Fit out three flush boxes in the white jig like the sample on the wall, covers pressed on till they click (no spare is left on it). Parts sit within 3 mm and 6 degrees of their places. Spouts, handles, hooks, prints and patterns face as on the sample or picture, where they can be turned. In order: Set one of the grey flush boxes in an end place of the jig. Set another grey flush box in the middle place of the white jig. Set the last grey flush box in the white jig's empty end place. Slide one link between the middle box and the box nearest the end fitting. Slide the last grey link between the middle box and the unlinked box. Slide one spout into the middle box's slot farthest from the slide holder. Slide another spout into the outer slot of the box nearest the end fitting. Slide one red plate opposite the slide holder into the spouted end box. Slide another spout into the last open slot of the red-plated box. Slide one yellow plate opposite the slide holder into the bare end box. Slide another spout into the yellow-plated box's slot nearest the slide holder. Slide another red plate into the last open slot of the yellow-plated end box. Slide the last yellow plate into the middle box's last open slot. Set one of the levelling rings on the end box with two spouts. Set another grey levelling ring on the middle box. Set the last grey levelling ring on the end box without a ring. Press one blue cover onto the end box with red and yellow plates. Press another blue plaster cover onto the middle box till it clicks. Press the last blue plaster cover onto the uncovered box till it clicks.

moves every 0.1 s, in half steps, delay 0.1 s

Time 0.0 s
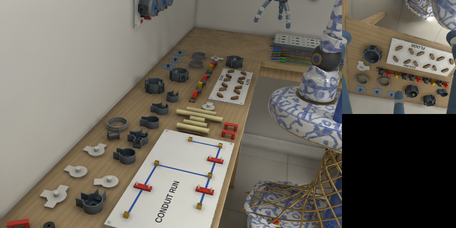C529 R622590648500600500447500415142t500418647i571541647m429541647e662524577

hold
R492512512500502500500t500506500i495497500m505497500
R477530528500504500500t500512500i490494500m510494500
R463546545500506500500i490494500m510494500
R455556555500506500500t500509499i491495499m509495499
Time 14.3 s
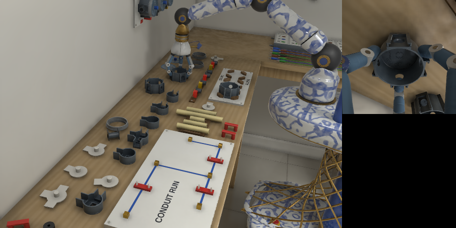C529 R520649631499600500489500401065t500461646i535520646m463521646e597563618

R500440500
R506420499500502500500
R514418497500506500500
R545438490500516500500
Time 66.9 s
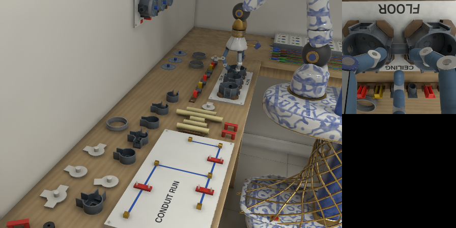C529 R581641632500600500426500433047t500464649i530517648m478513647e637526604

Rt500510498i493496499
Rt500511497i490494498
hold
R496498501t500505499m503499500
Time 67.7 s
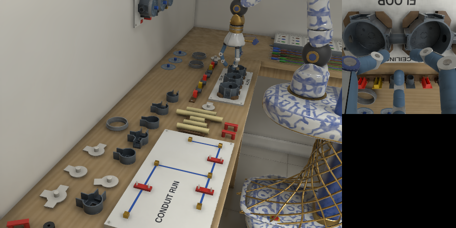C529 R574635632500600499426500433031t500477646i521512646m481511646e633527606

R398502504t500508497i490494496m510494496
R403512505502498502500t500501500i499499500m501499500
R429528503t500505498i492496497m507496497
R457538501500500502500t500496502i504503502m494504502
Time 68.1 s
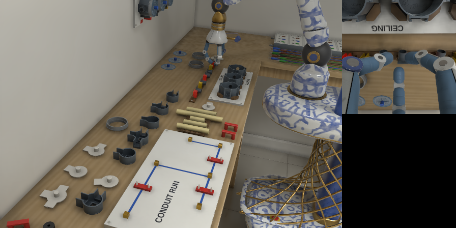C529 R554636632501600500426501432019t500481645i516509644m486508644e619533612

R482528502m495503502
hold
Rt500498501
R502500500i501500501
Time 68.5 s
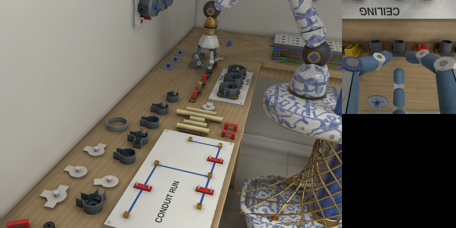C529 R550641632500600500426500433027t500478646i519511646m482511646e616535613

R500504500t500502500i499499501m502499500
R502522500t500505500i497498500m504498500
R502540500i496497500
R502532500500498500500t500505500i496497500m504498500
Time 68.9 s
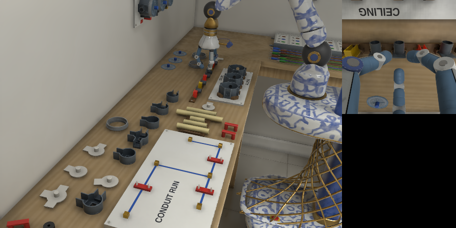C529 R550644632500600500426500433023t500481647i518510647m483510646e614536614

Rt500505500i496498500m504498500
Rt500505500i496498500m504498500
R500500500t500505500i495498500m504497500
Rt500505500i496498500m504497500
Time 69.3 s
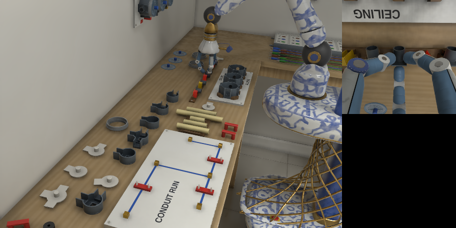C529 R551647632500600500427500432011t500488647i513507647m488507647e614536614

Rt500505500i496497500m504497500
Rt500505500i495497500m504497500
Rt500501500m501500500
Rt500504498i495497497m506497497
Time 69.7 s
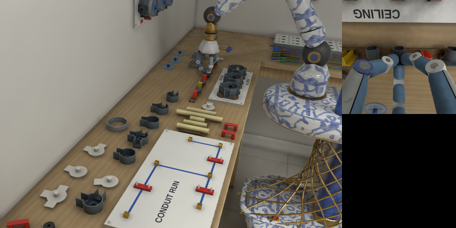C529 R551647632500600500427500432005t500491647i510506648m490505648e614536614

Rt500510494i487492491m514492491
R500496500t500509495i489493492m512493493
R498470500t500508496i491494494m510495494
R500440500t500508495m511494493
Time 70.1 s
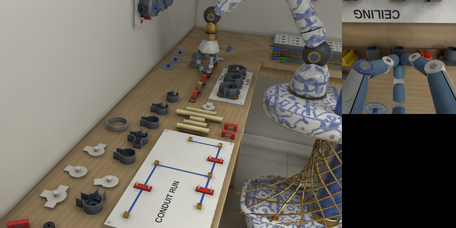C529 R551646632500600500427500432001t500492646i507503645m492505647e615536614

R513422495t500509495i492498496m512493492
R530426485500502500500t500509495i491497495m512491492
R555448471499502496500t500510495i490497495m513490491
R579474460499502494500t500511494i489496494m514490490
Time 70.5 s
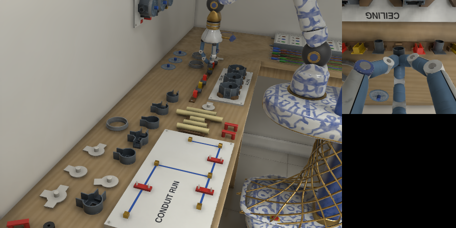C529 R555631630500600500426500433000t500493646i507503645m492505646e625530608

R596490452497504495500i488496493m515489489
R602498451497504495500t500512493i487495492m516488488
R600504451496504493500t500513492i486495491m517488487
R594510453i485495491m518487486
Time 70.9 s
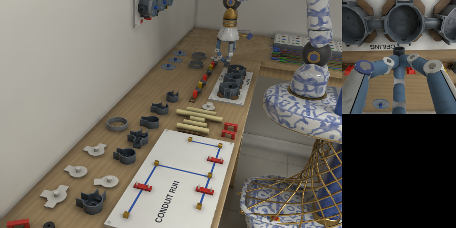C529 R575629621503600499425501434000t500493646i507503645m492505646e641524599

R574524463499502494500t500514491i484495490m519487485
R550534475t500515491i483494490m520486484
R524526489
hold
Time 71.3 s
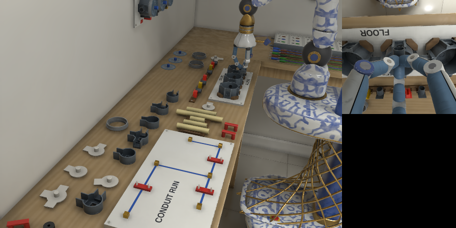C529 R588634614506600498424503435000t500493645i506503645m492505646e647524595

hold
hold
R498504502497500495500
R498510502496500491500i483495490m520485484
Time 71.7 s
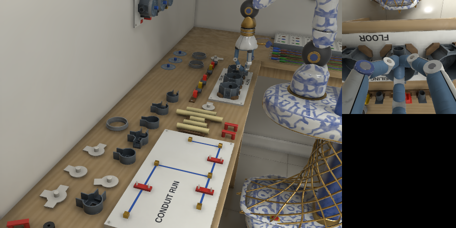C529 R589635614506600498424503435000t500493645i506503645m492505646e646524596

R497516503496500493500
R500516500499500496500
R500518500
R500520500
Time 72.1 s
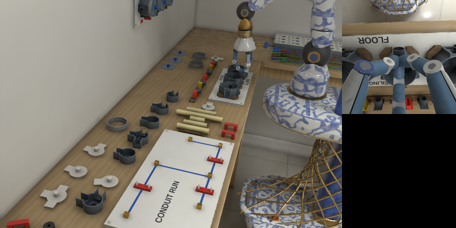C529 R589637614511599496424506435000t500493645i506503645m492504646e642524599

R500516500t499515491i483496490
R500508500
hold
hold
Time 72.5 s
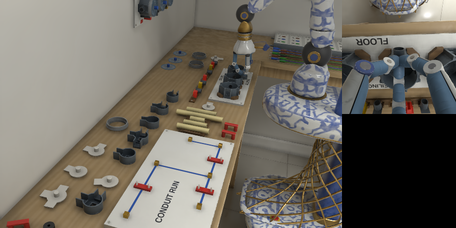C529 R589640614511599496424506435000t500494645i506503645m492504646e641524599

Rt500508496i491498496m511492493
R500504500t500500501i499500500m501500500
Rt500499500i501501500m499500500
Rt500499500i501501500m499501500
Rt500498499i501501499m499501499
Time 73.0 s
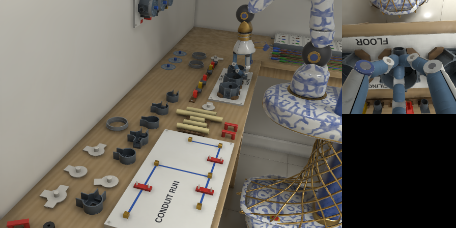C529 R589640614511599496424506435002t500492646i508503645m490505647e641524599

R498500500t500497499i502502499m498501499
R498486500t500490500i508505501m493504500
R500472500t500489500i509506501m493504500
R502476500t500493501i506504502m495503501
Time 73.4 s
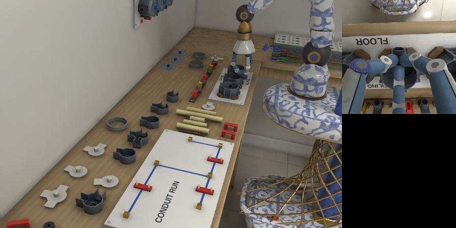C529 R588638614511599496424506435012t500486645i512506645m487508646e643524598

Rt500498501m499501501
hold
hold
R498500502501498506500t500502500i498499500m503498500
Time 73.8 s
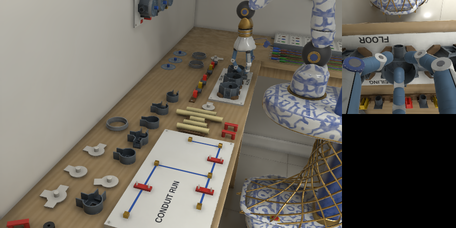C529 R589636614511599496424506435021t500481646i516509646m484509647e643524598

R495500503503496512500t500505500i496498500m505497500
R497500503505494513500i496498500
R497500503505494513500t500505500i496498500m505497499
R496498501504496509500t500505500i496498500m505497499
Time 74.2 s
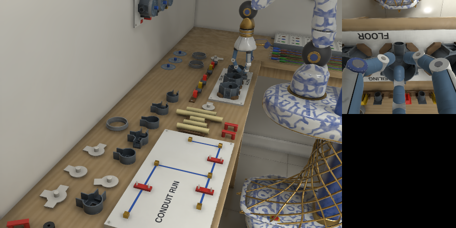C529 R588636615504600499426502433013t500486647i513507647m488507647e647524596

Rt500505500i496498500m505497500
Rt500505500i495497500
R500502500t500505500i495497500m504498500
R500512500t500505500i495497500m504498500
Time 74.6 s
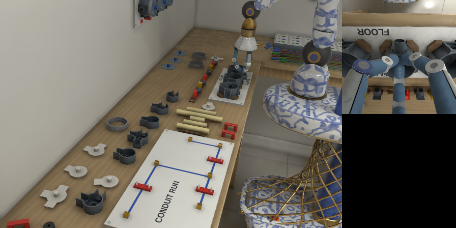C529 R587636615501600500427500432001t500492647i508505647m493504647e648524595

R500524500t500501499i498499499m503498499
R500530500t500507497i492495496m509494495
R500534500t500513493i484491490m517490489
R500534502t500518490i478488485m523487483
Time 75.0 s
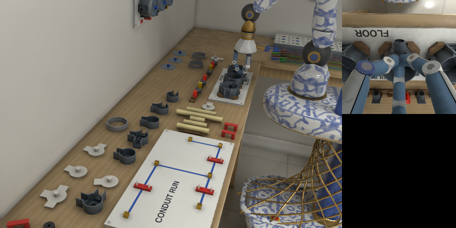C529 R587640615501600500427500432000t500493647i507504647m494504647e644524597

R502532502
R502526500
hold
hold
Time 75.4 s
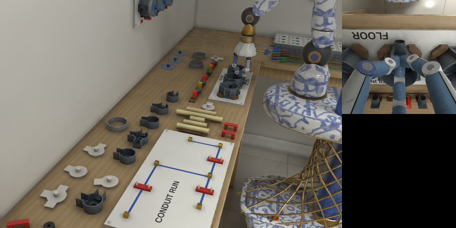C529 R587642615500600500427500432000t500495646i505504646m494504647e643524598

hold
R500510500t500512493i483489488m519488486
R500498500t500501497i495496495m506495493
R500486500t500487500i509504500m492504498
